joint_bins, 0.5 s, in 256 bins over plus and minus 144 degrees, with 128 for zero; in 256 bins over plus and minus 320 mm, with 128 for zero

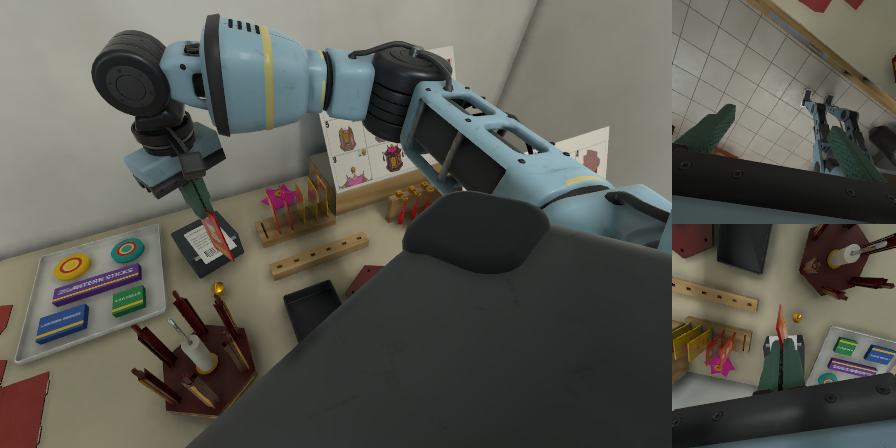R joints 109 30 -83 88 90 -99 -129, 528 -158 1057, 1 -3 -100, -13 99 -3, 2. L joints 130 90 -82 132 -69 112 -134, 279 403 1147, 0 0 -100, 0 -100 0, 110. Torso joints 473. Base. Head -45 46. Camera 125 -57 1394, 49 -49 -72, -71 -71 0

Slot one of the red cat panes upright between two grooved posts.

134 120 129 135 135 126 129 0 128 128 128 128 128 128 128 255 128 128 128 128 128 128
